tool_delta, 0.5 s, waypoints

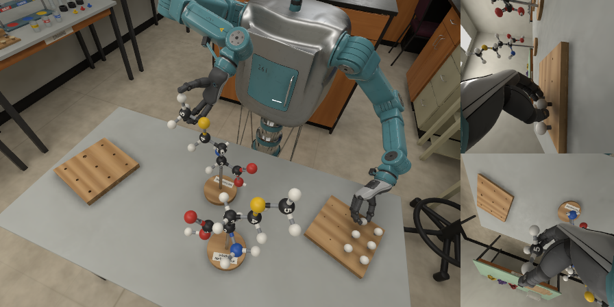R -100 420 518, -72 4 -69, 9 100 -4, 83, tips 15 -2 125, 24 96 126, 7 95 125. L 486 735 346, 0 73 -69, 95 21 22, 29, tips 15 -25 124, 24 -69 125, 7 -69 125. Base. Camera 779, 4 77 64, 100 -5 0

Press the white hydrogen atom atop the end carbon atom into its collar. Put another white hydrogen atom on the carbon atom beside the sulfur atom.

R500500502500500500476t501527499i499488500m500484499 L500500501500500500488t500493499i499505499m500507499 B500500500
